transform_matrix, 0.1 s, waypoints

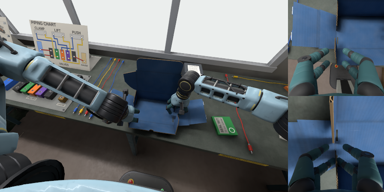R 484 -85 36, 1 4 -100, -5 100 4, 32, tips 19 -24 131, 19 24 131, -19 7 126, -19 -7 126. L 370 140 103, 40 2 -92, 5 -100 -1, 32, tips 19 23 131, 19 -25 131, -19 -24 131, -19 24 131. Base. Head 11 52. Camera 127 15 579, 61 12 -78, 20 -98 0
right matrix: -0.999 -0.047 0.008 0.484 -0.046 0.998 0.042 -0.085 -0.010 0.042 -0.999 0.036; gripper: 0.032; thumb: 0.019 -0.024 0.131; index: 0.019 0.024 0.131; middle: -0.019 0.007 0.126; ring: -0.019 -0.007 0.126
left matrix: 0.915 0.045 0.402 0.370 0.040 -0.999 0.023 0.140 0.402 -0.005 -0.916 0.103; gripper: 0.032; thumb: 0.019 0.023 0.131; index: 0.019 -0.025 0.131; middle: -0.019 -0.024 0.131; ring: -0.019 0.024 0.131
base: 0.000 0.000 0.000
head: 0.196 0.900

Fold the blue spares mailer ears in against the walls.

right matrix: -0.999 -0.049 0.000 0.485 -0.049 0.998 0.043 -0.085 -0.002 0.043 -0.999 0.032; gripper: 0.031; middle: -0.019 -0.007 0.118; ring: -0.019 0.007 0.118
left matrix: 0.851 0.042 0.524 0.377 0.034 -0.999 0.025 0.141 0.525 -0.003 -0.851 0.077; thumb: 0.019 0.024 0.130; middle: -0.019 -0.025 0.131; ring: -0.019 0.024 0.130
